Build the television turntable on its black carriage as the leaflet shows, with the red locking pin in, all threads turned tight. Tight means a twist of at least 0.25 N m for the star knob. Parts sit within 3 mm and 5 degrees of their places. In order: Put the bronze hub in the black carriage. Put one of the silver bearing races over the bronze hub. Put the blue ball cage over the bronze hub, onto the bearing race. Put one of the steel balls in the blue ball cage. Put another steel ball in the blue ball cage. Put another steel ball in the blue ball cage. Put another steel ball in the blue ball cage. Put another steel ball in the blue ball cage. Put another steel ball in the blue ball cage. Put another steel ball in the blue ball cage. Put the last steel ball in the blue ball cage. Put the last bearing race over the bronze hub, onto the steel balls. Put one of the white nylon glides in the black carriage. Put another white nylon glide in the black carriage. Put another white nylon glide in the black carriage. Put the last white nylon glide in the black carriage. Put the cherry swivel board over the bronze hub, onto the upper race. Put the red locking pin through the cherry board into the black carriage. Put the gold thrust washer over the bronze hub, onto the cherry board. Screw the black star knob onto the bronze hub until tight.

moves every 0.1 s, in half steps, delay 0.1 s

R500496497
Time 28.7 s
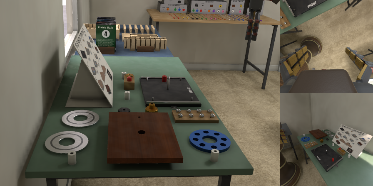C522 R626573611500600499528501596132e654425548

B502499500
B508497500
R502498499 B516494500
B524492500
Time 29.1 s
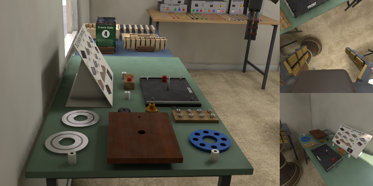C522 R625573612500600499528500596132e652425549

B530489501
B535487501
B539486500
B540486500
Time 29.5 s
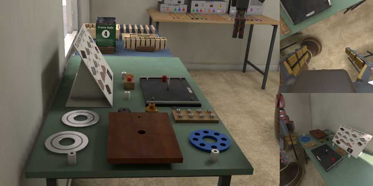C522 R613573620501600499527501596132e642426557

B540485500
B537486501
B534488501
B528490500
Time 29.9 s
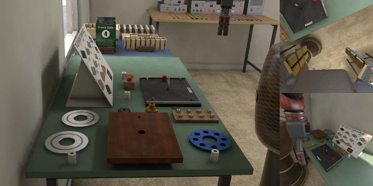C522 R599573630501600499527501596132e628425566

B521492500
B513495500
hold
hold
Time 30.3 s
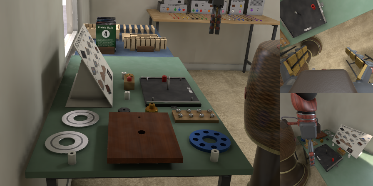C522 R592573635501600499527501596132e620425572

R499496493500500500460
R485496479500502500460
R466496461500504500460
R448492437500508500500
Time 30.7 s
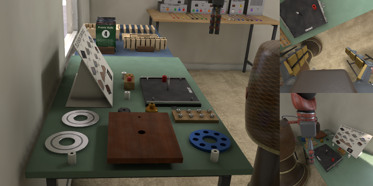C522 R591573632501600499528501596130e619425571

R437490417500510500460
R433488410501510502460
R434490409500510503460
R434490412498510501463
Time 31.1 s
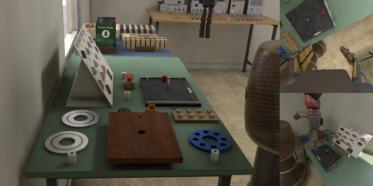C522 R577571616501600500535499594099e615422562

R434490412498510501500
R433490413498510501500
R433490410497510503500
R433490410497510503500
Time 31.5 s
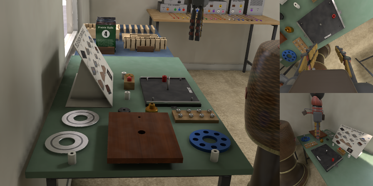C522 R563570598501600501542499591066e610420553

R433490410498510501500
R433490410498510501500
R433488410498510501500
R433490410497510503500
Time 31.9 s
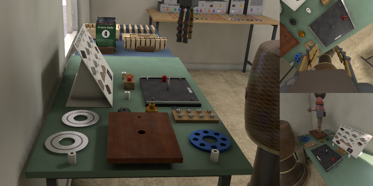C522 R548569580501600501549499587066e605419544

R433490410497510503500
R433490413498510501500
R431490414498510501500
R433490413497510503500
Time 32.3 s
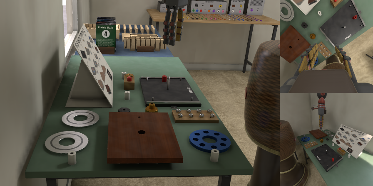C522 R534567561501600501555499584066e599420537

R434490414497510503500
R438490419498508501500
R446494428498508501500
R461504449
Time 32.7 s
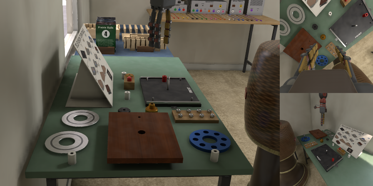C522 R520566544501600501560499580066e593422530

R479514473497504503500
R493512492
hold
hold
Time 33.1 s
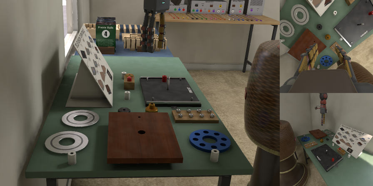C522 R515568538500600500562500578066e588424527

hold
R503498500
hold
hold
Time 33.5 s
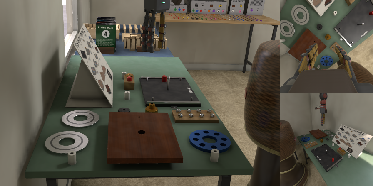C522 R516568538500600500562500578066e588424527

R503494503
hold
hold
R504498502
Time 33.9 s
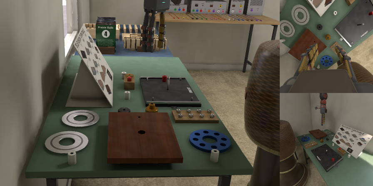C522 R516568538500600500562500578066e588424527

hold
R503500503
R501506502e490514501
R503518500e490526501
R504530502e490536501
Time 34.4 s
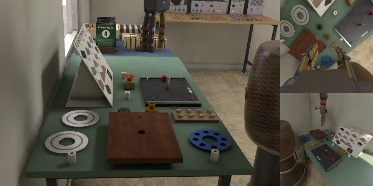C522 R515569538500600500562500578066e588424527

R504540502e487542500
R503540500e487544500
R503538500e490542501
R501530502e493540501
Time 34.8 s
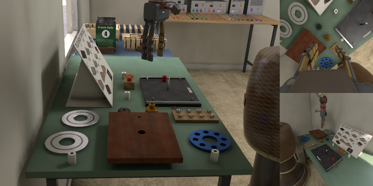C522 R516577538500600500562500578066e587432527

R503532503e490540501
R503530503e493538501
R504532502e492540499
R503532500e492540499
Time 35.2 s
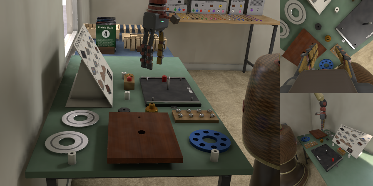C522 R516585538500600500562500578066e587439528

R503530500e492538499
R501526502e493536501
R501526502e493536501
R501526502e493536501
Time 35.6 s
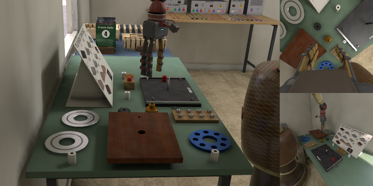C522 R516592538500600500562500578066e587446527

R503530500e492538499
R504530502e493538501
R504532502e493538501
R501528502e493536501
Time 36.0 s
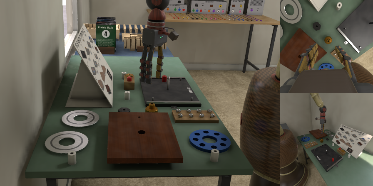C522 R516598538500600500562500578066e587453527

R501528502e492536499
R501526502e493536501
R504526502e494536500
R503528500e493536501
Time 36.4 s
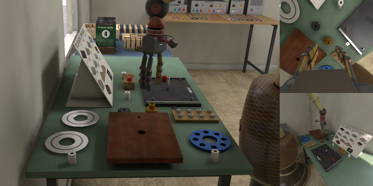C522 R516605538500600500562500578066e587460527

R503528500e492536499
R501528502e492536499
R503526503e493536501
R503528503e493536501
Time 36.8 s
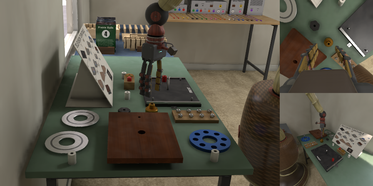C522 R516612538500600500562500578066e587466527

R503526500e494534500
R503518500e497532500
R503506500e499522498
hold
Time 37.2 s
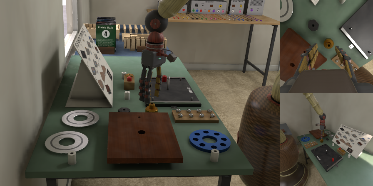C522 R516617538500600500562500578066e587472527

hold
hold
hold
R506514510
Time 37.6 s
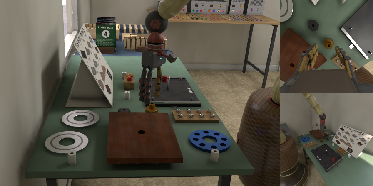C522 R516617538500600500562500578066e588473527

R510530518
R510542518
R505542509
R504544505
